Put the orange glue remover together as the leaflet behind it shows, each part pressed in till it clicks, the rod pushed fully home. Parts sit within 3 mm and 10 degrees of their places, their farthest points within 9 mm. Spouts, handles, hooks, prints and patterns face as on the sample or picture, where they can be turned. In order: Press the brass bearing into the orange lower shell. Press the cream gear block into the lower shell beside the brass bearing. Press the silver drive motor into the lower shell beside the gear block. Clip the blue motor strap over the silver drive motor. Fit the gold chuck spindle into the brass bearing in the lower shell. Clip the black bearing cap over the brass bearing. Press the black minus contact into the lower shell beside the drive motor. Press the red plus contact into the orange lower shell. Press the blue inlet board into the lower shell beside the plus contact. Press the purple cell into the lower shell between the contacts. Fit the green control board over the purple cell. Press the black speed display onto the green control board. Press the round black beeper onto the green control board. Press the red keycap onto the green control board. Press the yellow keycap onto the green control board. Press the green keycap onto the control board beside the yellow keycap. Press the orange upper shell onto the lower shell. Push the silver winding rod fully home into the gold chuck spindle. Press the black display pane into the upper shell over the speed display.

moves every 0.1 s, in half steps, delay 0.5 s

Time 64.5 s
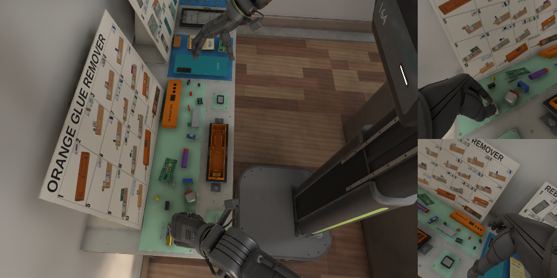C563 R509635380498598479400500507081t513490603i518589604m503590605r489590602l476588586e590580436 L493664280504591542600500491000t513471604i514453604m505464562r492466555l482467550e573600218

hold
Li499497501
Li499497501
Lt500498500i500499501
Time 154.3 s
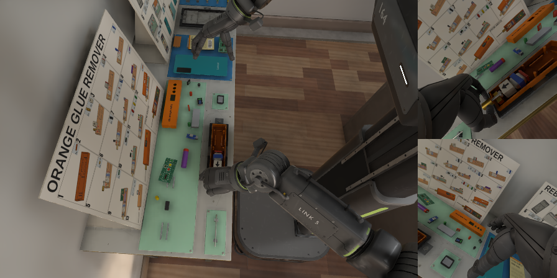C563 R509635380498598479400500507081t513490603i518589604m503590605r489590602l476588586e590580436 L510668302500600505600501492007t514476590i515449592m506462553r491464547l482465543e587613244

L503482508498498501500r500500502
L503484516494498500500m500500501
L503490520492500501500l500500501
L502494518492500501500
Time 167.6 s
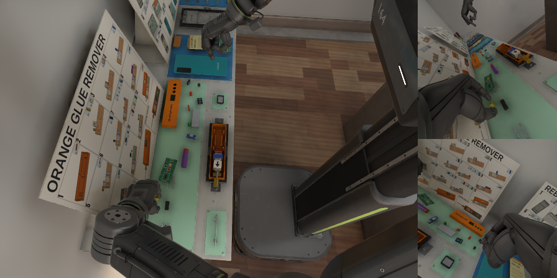C563 R509635380498598479400500507000t518537568i514541605m506536562r492534556l481532551e590580436 L475659287512599500496500400009t513476605i513446606m505463563r492466555l482467550e528590234

R500522403503450501500
R499522401503448501500
R499524401503448501500
R497524399503448501500
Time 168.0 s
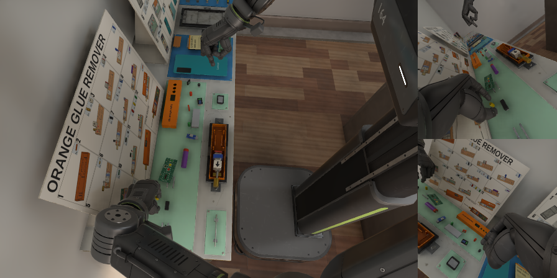C563 R509637374501598480400500497000t517537568i514540605m505537562r492534556l481532550e588583434 L475659287512599500496500400009t513476605i513446606m505463563r492466555l482467550e528590234

R499524399503448501500
R499524401503448503500
R499524401503448503500
R499524401501448504500
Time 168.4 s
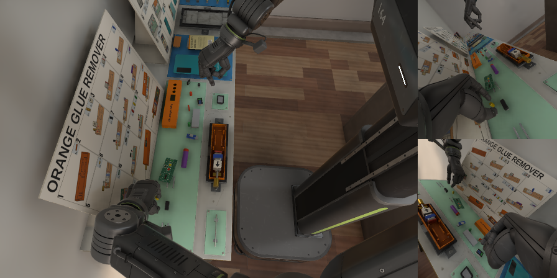C563 R508641360505598482404500471000t517537568i514540605m505537562r492534556l481532550e581590428 L475659287512599500496500400009t513476605i513446606m505463563r492466555l482467550e528590234

R499522401501448502500
R499522401501448502500
R499524401501448502500
R499524401501448504500
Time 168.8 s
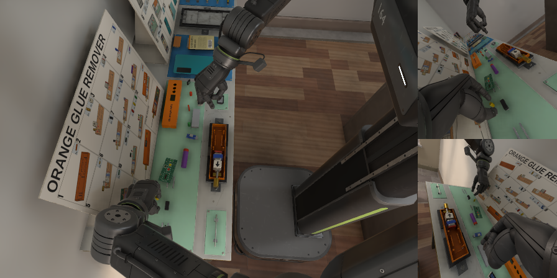C563 R508645344509599486416500446000t517537568i514540605m505537562r492534556l481532550e571596421 L475659287512599500496500400009t513476605i513446606m505463563r492466555l482467550e528590234

R499526407501450504500
R500530415501454504500
R500534432501464504500
R500536451501474502500
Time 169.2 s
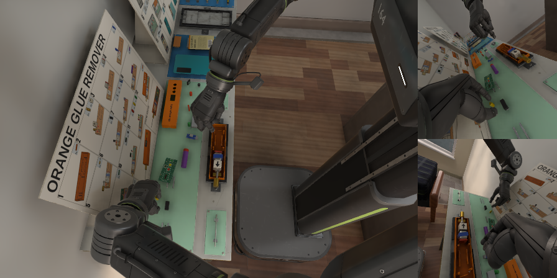C563 R507649329511599490434500425000t517537568i514540605m505537562r492534556l481532550e561600412 L475659287512599500496500400009t513476605i513446606m505463563r492466555l482467550e528590234

R503532471
R502522487
hold
hold
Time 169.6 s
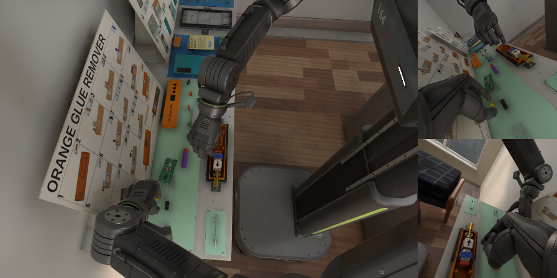C563 R507653315512599494457500410000t517537568i514540605m505537562r492534556l481532550e550601401 L475659287512599500496500400009t513476605i513446606m505463563r492466555l482467550e528590234

hold
hold
hold
hold
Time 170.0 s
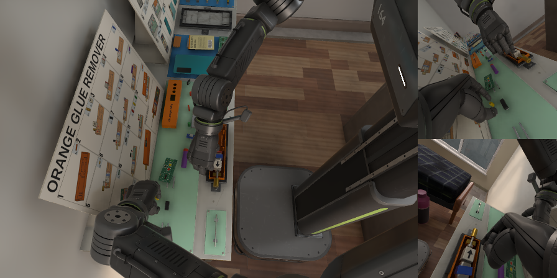C563 R507658308512599496467500406000t517537568i514540605m505537562r492534556l481532550e547602394 L475659287512599500496500400009t513476605i513446606m505463563r492466555l482467550e528590234

hold
R501500504
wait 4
R502500495
R502502489
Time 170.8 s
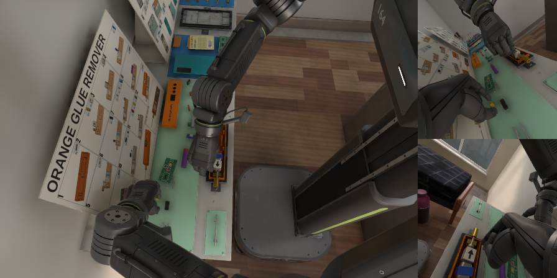C563 R507659308512599496467500406000t517537568i514540605m505537562r492534556l481532550e547602394 L475659287512599500496500400009t513476605i513446606m505463563r492466555l482467550e528590234

R500508475500498500500
R498514463
R498520458
R500524464
R502524476
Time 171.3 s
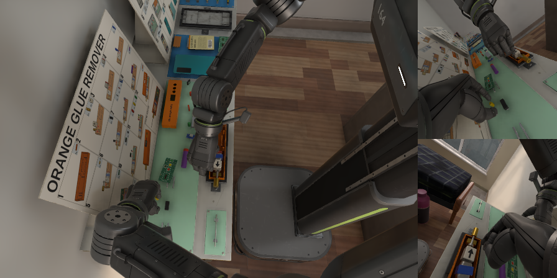C563 R507659308512599496467500406000t517537568i514540605m505537562r492534556l481532550e547602394 L475659287512599500496500400009t513476605i513446606m505463563r492466555l482467550e528590234

R506522487
R507516495
R508508499
hold
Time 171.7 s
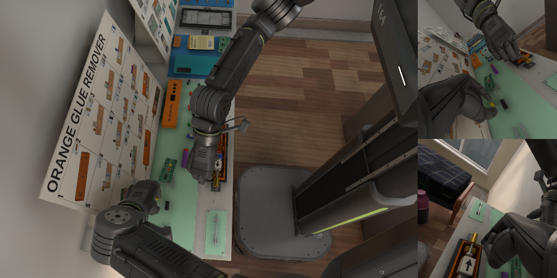C563 R506662302512599496468500405000t517537568i514540605m505537562r492534556l481532550e546603388 L475659287512599500496500400009t513476605i513446606m505463563r492466555l482467550e528590234

R506500500
hold
hold
hold
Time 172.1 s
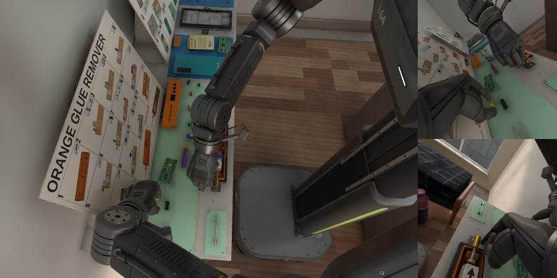C563 R507665301512599496468500405000t517537568i514540605m505537562r492534556l481532550e546604386 L475659287512599500496500400009t513476605i513446606m505463563r492466555l482467550e528590234

hold
R503498501
R501496504
R498490507
R495480510i500499500
R494470513
R493464515
R496468514
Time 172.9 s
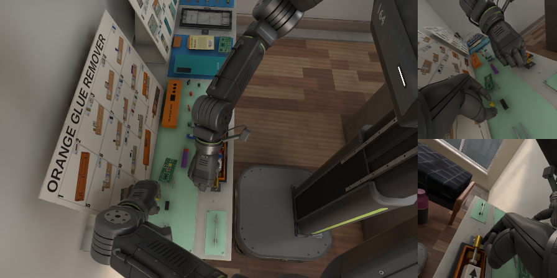C563 R507665300512599496468500405000t517537568i514541605m505537562r492534556l481532550e546604386 L475659287512599500496500400009t513476605i513446606m505463563r492466555l482467550e528590234

R499478509
R500486506
R501494504
hold
